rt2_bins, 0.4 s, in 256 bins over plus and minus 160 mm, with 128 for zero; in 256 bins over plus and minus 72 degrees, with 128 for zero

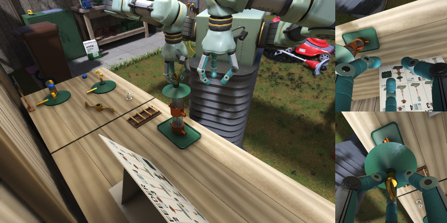R 394 -105 291, 0 0 -100, 22 -98 0, 17, tips 0 -16 146, 15 8 146, -13 9 147. L 456 67 360, 0 0 -100, 9 100 0, 39, tips 0 28 146, 24 -14 147, -24 -14 146. Base. Camera 1000 211 663, -68 -41 -61, -47 88 -7

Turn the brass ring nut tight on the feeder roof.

0 128 128 128 128 128 47 252 128 127 128 129 129 128 127 128 128 128 128 128 128 128 128 184 128 128 128 128 128 128 128 128 128 128 128 128
